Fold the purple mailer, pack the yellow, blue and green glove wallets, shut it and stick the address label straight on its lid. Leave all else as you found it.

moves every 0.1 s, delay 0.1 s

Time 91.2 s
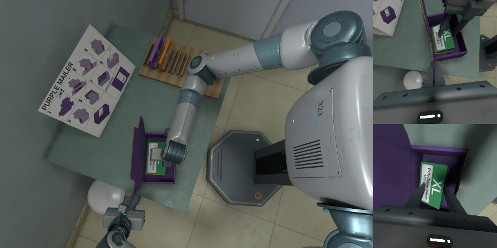C576 R470743272470596501595530495062e516686351 L449727235504587550600500492002e517676155

R504436536489498494500 L501499501
R502450558482497490500
R501461574477496488500
R500468584474496486500
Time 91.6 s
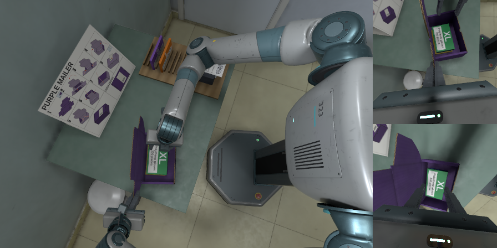C576 R471725287479597484598520494062e519680373 L449727235504587550600500492002e517676155

R499470585473496486500
R489472575475497487500
R476475560479497490500
R459483535487498494500
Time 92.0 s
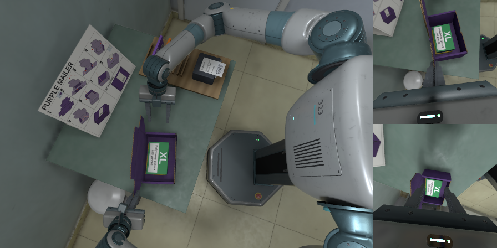C576 R468716313494589455600504495062e534672399 L449727236504587550600500492002e517676155

R450493512493499497500
R458508493
R474522483
R490532479
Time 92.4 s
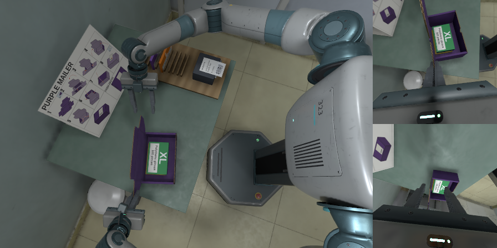C576 R454717315498586449600500496062e528671394 L448727236504587550600500492002e517676155

R498535478
R501525484
R502513491
hold
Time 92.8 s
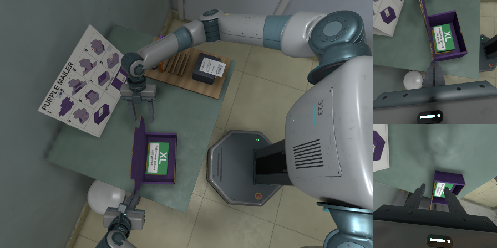C576 R453726310497586450600501496062e527676389 L449727235504587550600500492002e517676155

R501500500
hold
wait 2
R499499499500500500460
R498499498500499500460
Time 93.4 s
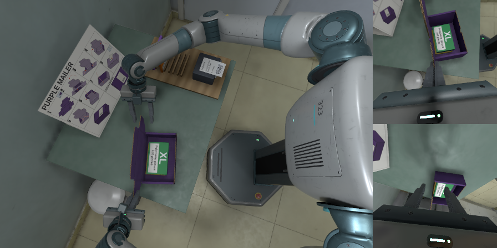C576 R453726310497587450600501495053e527676389 L449727235504587550600500492002e517676155

R498499498500499500460
R500499499500501500477 L502499500500498500500
R504499499500509500500 L506499501500488500500
R508499499500520500500 L511499502500475500500
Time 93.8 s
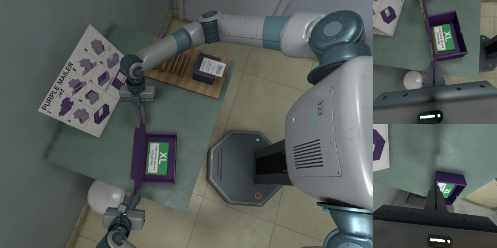C576 R452726309496587450600500493002e527676388 L449727235502587550600500495002e518677154

R514499497500532500500 L516499504500464500500
R518499495500541500500 L519499506500457500500
R520500492500546501500 L520500509500453500500
R519500490500549501500 L520500511501451501500e530531508
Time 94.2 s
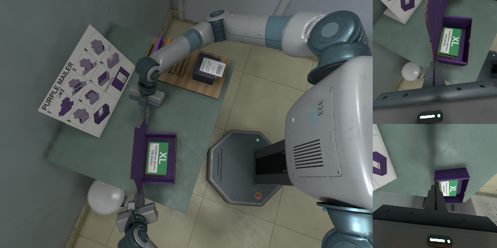C576 R457726308476586456588501453002e537682393 L454727236479586546592501540002e530682148

R518501486499550503500 L518501514501450503500e528540523
R517502484498550504500 L517502516502450505500
R516503483497549507500 L516503518503451507500
R515505482496548509500 L515504518504452509500
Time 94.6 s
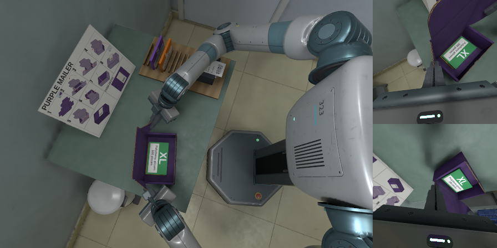C576 R462727303451584477547503412002e545695384 L460727241452584527553503585002e540696157

R513506482495545511500 L513506519506455511500
R512507483493542513500 L512507518507458513500
R511509485493535516500 L511509515507465516500
R511511488493528518500 L511510512507472518500
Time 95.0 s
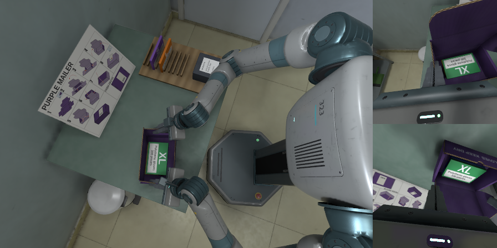C576 R466729298432574502498501400002e555711362 L464729246433574503505500600002e552713179

R511512492494518521500 L510511508506482521500e545520522
R511513495496511522500 L510513505504489522500e544513506
R510515498498504523500 L510514502501497523500e542506491
R509515500501498523500 L509514500499502523500e538501483
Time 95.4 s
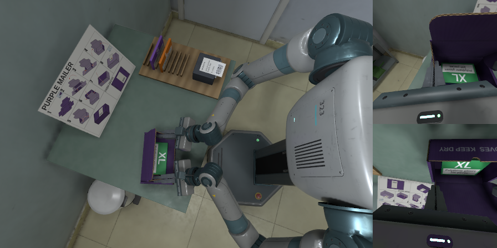C576 R469733295417555512482493402002e569717357 L467734248416555495489492599002e568718183

R508515503505493521500 L508514497495507522500e531496475
R507513505508490518500 L507512496493510519500
R506509504507491512500 L505508497493509512500
hold
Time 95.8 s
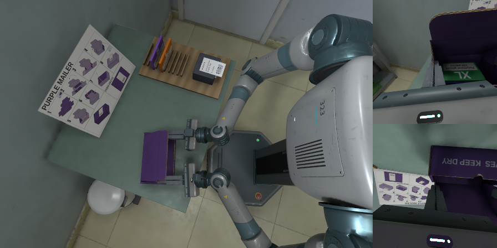C576 R471737296406534506492497400002e577717365 L469738247406534501500496600002e576716174

hold
L501499501500500500500
L501499501
hold
L501499501500500500540
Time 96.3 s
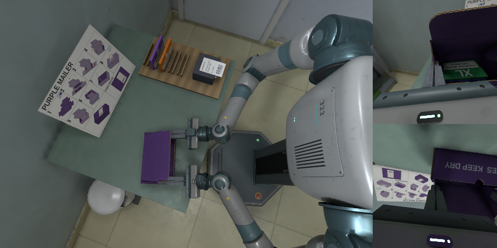C576 R471738297406532505494498400002e578716366 L469738247406533502501497600002e577716173

L501499501500500500540
R501500500500500500500 L501499500500500500533
hold
hold
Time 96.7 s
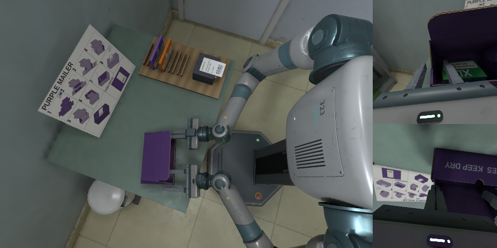C576 R471738296405532505494498400002e578716366 L469738247405532502501497600056e577716173

hold
L513495499500501500500
L534486498500503500500
L544479494500511501500e530485463
L536475488500522502500e527470438
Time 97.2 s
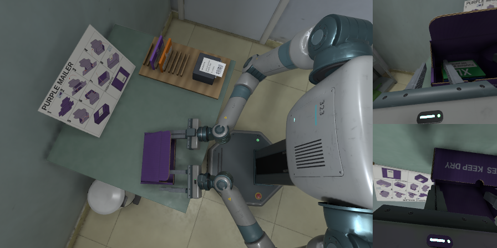C576 R471738296405532505494498400002e578716366 L475736247406533504503497600056e582715168

L521475482500531504500e510450415
L510475480500537504500
L505475479500539504500
R500500500 L502474480500540504500e471417418
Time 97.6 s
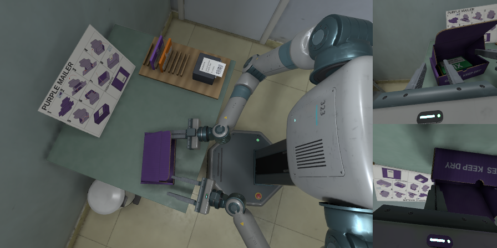C576 R471738296406532505494498400002e578716366 L483728241411529536537498593056e581696139

L497472486498542504500e462419434
L492469492495544505500e455427451
L487467498493543506500e451440468
L484468503492538506500e450455483
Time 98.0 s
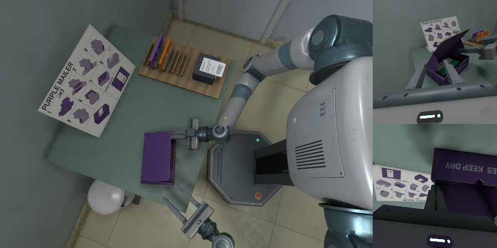C576 R471738296405532505494498400002e578716366 L481719236437527572576504565056e567671121

L483469508491533506500e453470495
L482471510491530505500e456484504
L480471515490531506500e452496514
L477469524489534506500e439503526
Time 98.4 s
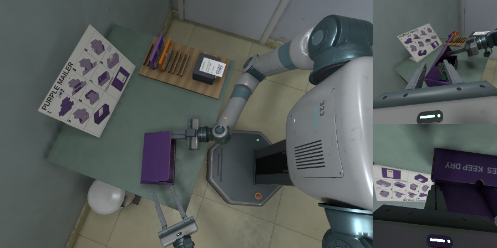C576 R471738296405532505494498400002e578716366 L475709239467531589594514530056e552663121

L476474539490530506500
L479486556492521504500
L492500556496511502500
L510507538
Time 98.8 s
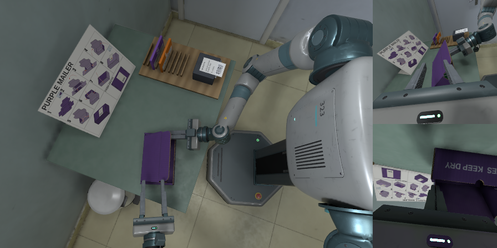C576 R471738296405532505494498400002e578716366 L467702252493539592598522498056e532667134

L523513516
L527517503
L524524500
L516529500
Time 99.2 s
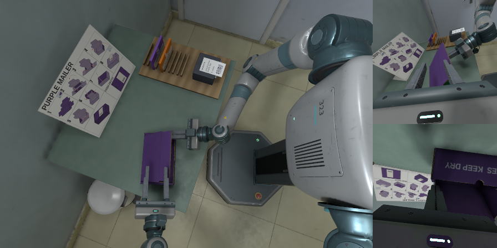C576 R471738296405532505494498400002e578716367 L473706259495539592597522496055e534669134

L509534501
L500535501499500499500
L491534501499500496500
L483532501499500490500
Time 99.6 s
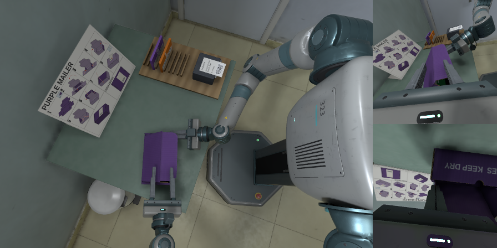C576 R471738296405531505494498400002e578716366 L476716259495539592598521496056e536675137

L482524500499500489500
L487515500499500492500
L494509500
hold
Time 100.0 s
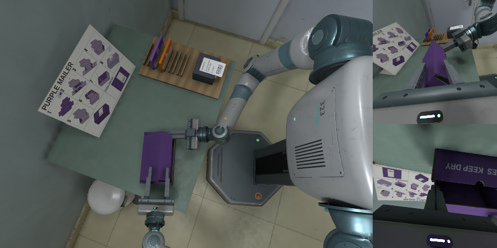C576 R471738297405531506493499400002e578716366 L471722259501539592599510495056e532677142

hold
hold
hold
hold
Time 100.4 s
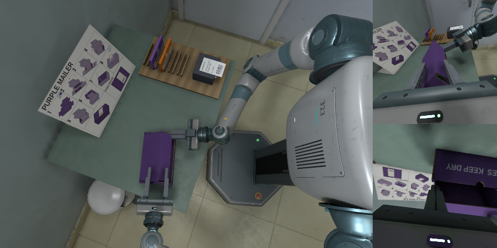C576 R471738297405530506493499400002e578716366 L471722259501539592599509495056e532677142

hold
R502498499498499498524 L501503499498500504492
R505498499 L501502498498500506500
R521499498e510501505 L500501497
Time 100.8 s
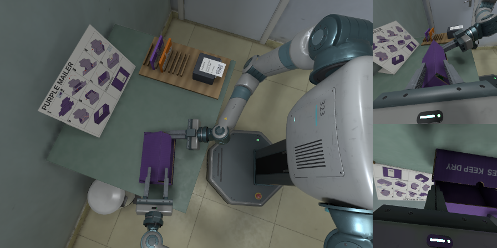C576 R471738297405531507493500400002e578716366 L471723259501539592599510495049e532677141

R540500498498499498500e523501508 L501503498499499506497
R556500497e535501511 L504507498499499510500
R561500503500498499500e539499514 L510512500499499515500
R559498519509494502500e537489534 L512516500499500518500
